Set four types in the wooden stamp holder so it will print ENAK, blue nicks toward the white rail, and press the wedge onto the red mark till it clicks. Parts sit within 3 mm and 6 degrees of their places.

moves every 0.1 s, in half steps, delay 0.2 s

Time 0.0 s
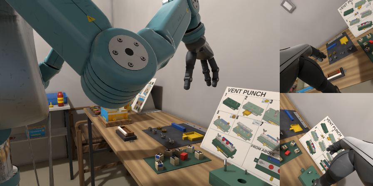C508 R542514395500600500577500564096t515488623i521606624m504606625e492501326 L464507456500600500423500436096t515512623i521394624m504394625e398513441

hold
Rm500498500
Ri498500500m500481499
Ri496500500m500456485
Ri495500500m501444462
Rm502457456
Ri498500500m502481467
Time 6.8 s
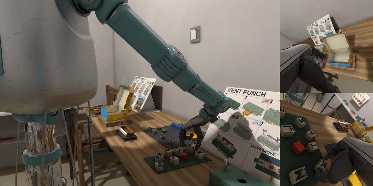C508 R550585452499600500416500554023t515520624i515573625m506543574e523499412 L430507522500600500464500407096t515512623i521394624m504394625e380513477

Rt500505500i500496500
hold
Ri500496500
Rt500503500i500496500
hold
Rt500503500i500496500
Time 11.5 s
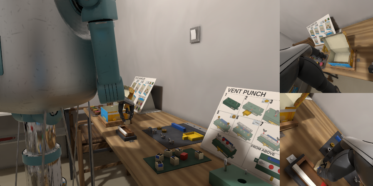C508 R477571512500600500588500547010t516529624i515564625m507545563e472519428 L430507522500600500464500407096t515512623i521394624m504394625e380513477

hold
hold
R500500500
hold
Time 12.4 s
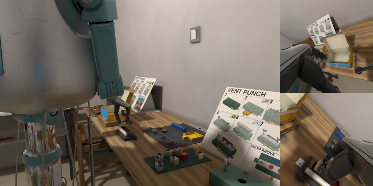C508 R475575514500600500591500542011t515528624i515564625m507545563e472518432 L430507522500600500464500407096t515512623i521394624m504394625e380513477

R500508500
R500510500
R500512500
R498510504
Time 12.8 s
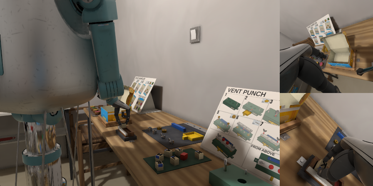C508 R475577514500600500590500543011t515528624i515564625m507545563e471518433 L430507522500600500464500407096t515512623i521394624m504394625e380513477

R498508506e504496512
R498506506e506496510
hold
hold
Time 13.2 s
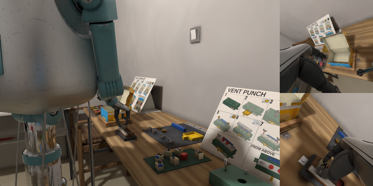C508 R474579515500600500590499543011t515528624i515564625m507545563e472517434 L430507522500600500464500407096t515512623i521394624m504394625e380513477

R500502500t502515496i503485495
Rt501507498i501493498
Rt500499500i499500500
Ri500501500
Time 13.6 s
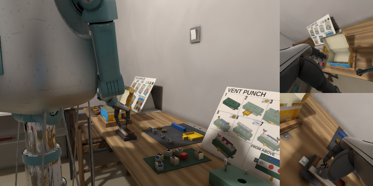C508 R474579515500600501590499543012t515528624i515564625m507545563e472517434 L430507522500600500464500407096t515512623i521394624m504394625e380513477

Rt500499500i500502500
Rt500498500i500502500
Rt500497500i500503500
Rt500493500i500507500m500499505
Rt500494500m500499506
Rm500500507
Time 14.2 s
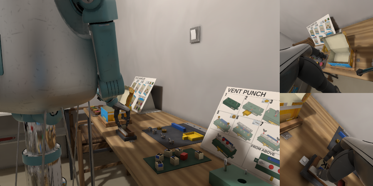C508 R474579515500600500590500543018t515524624i515569625m507544564e472517434 L430507522500600500464500407096t515512623i521394624m504394625e380513477

Ri500502500m500500506
R500488500m500500505
R500470498m500500504
R513464480500508500500
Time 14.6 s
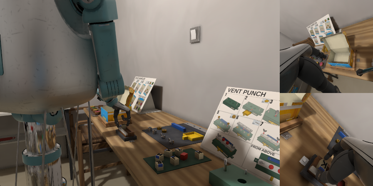C508 R474579515500600500590500543024t515520624i515573625m507544571e472517434 L430507522500600500464500407096t515512623i521394624m504394625e380513477

R534470455500520500500
R551480432498530500500
R559488418498536500500
R561496412500540500500e520510441
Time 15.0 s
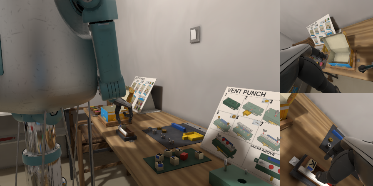C508 R480572507500600500595500531024t515519624i515574625m507544574e474519427 L430507522500600500464500407096t515512623i521394624m504394625e380513477

R563498412500540500500
R563500412498540500500
R564500410498540500500
R563500412500538500500
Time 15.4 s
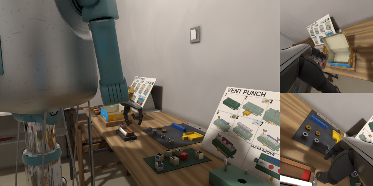C508 R493571488499600500600501503024t515519624i515574625m507544574e478521414 L430507522500600500464500407096t515512623i521394624m504394625e380513477

R563500412500538500500
R563502412498540500500e514496449
R563502412498540500500e516494453
R563504412498538500500
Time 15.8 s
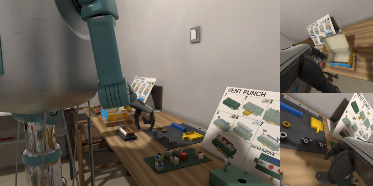C508 R507571469499600501597501475024t515519624i515574625m507544574e480521402 L430507522500600500464500407096t515512623i521394624m504394625e380513477

R563506412498538500500
R559510416498536498500
R551514426500532498500
R538522443500524500500
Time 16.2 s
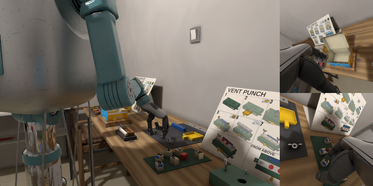C508 R520572451499600501586501449024t515519624i515574625m507544574e482519393 L430507522500600500464500407096t515512623i521394624m504394625e380513477

R525528465500516500500
R513522482498510500500
R504510494
hold
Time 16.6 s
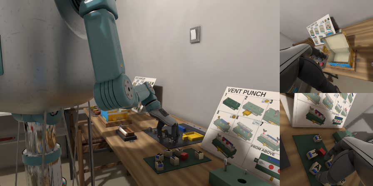C508 R526577443499600501579501438024t515519624i515574625m507544574e482518390 L430507522500600500464500407096t515512623i521394624m504394625e380513477

hold
R500510502500498498500
R500522504e504500502
R500528502500500498500
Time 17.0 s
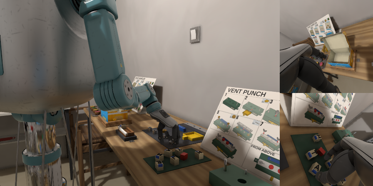C508 R526578442499600500578501438024t515519624i515574625m507544574e481519390 L430507522500600500464500407096t515512623i521394624m504394625e380513477

R502526500
R500520500
R500516500
hold
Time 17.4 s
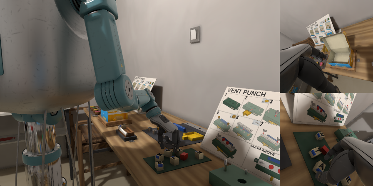C508 R526584443500600500578500438024t515519624i515574625m507544574e482519391 L430507522500600500464500407096t515512623i521394624m504394625e380513477

hold
hold
Rt501505500i500495500
hold
hold
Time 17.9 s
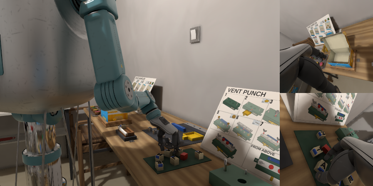C508 R526585443500600500578500438023t515520624i515573625m507544574e481519392 L430507522500600500464500407096t515512623i521394624m504394625e380513477

Rt500503500i500495500
Rt500503500i500495500
Ri500495500
Rt500503500i500495500
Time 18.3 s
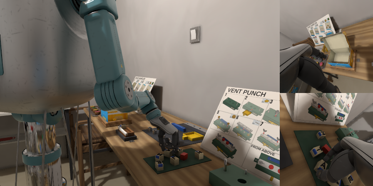C508 R526585443500600500578500438015t515525624i515567625m507544574e481519392 L430507522500600500464500407096t515512623i521394624m504394625e380513477

Rt500503500i500495500
Ri500496499
Rt501509498i502491497m500500497
Rt501515496i503485495
Rt501517495i502485495m500500497
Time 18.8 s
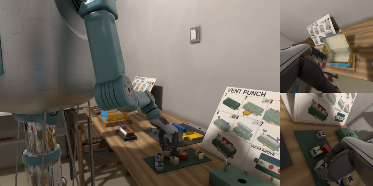C508 R526585443500600500578500438013t515526624i515564626m507544574e481519392 L430507522500600500464500407096t515512623i521394624m504394625e380513477

R500492500t501517495i502484495m500500497
R500474500m500500497
R496456506500498500500m500500497
R487440516500492500500m500500497
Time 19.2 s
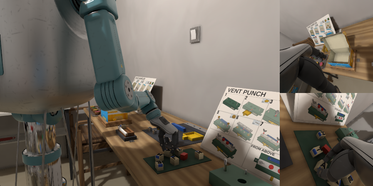C508 R526583443500600500578500438011t515528624i515563625m507544570e481519391 L430507522500600500464500407096t515512623i521394624m504394625e380513477

R473440535500484500500
R458454558498474500500m500500497e507504518
R447470574498466500500e507506530
R445482576500464500500m500500497e501506534
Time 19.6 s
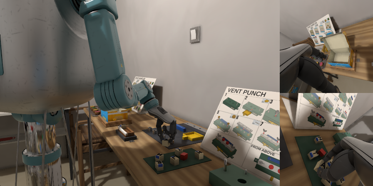C508 R522572448500600501583500445011t515528624i515563625m507544567e482519392 L430507522500600500464500407096t515512623i521394624m504394625e380513477

R443490576500464500500e497506536
R443496576500464500500
R443498576500464502500m500501499
R443500576500464502500
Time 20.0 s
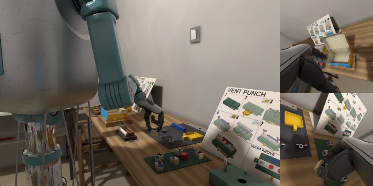C508 R510568464501600500595499468011t515528624i515563625m507544564e482520400 L430507522500600500464500407096t515512623i521394624m504394625e380513477

R443500578502464500500
R445500576502464500500
R445502576500464502500e496498548
R445502576500464500500e496496550
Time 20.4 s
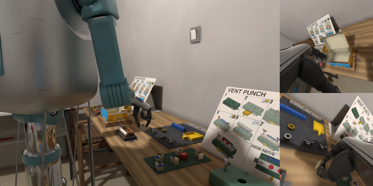C508 R500568478501600500600499491011t515528624i515563625m507545563e480521407 L430507522500600500464500407096t515512623i521394624m504394625e380513477

R443502576500464500500e492496552
R443502576502464502500
R447504572502466502500
R453506564500470500500
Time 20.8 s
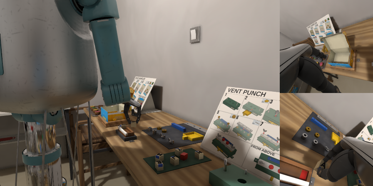C508 R487569496501600500598499520011t515528624i515563625m507545563e478520421 L430507522500600500464500407096t515512623i521394624m504394625e380513477

R462512549500478500500
R477520529502486502500
R489520514502492502500
hold
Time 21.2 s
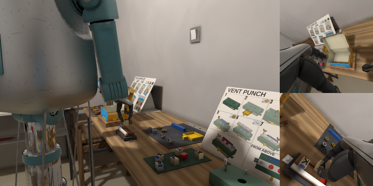C508 R477571508501600500592499539011t515528624i515563625m507545563e475519428 L430507522500600500464500407096t515512623i521394624m504394625e380513477

hold
R500500500
hold
R500506500
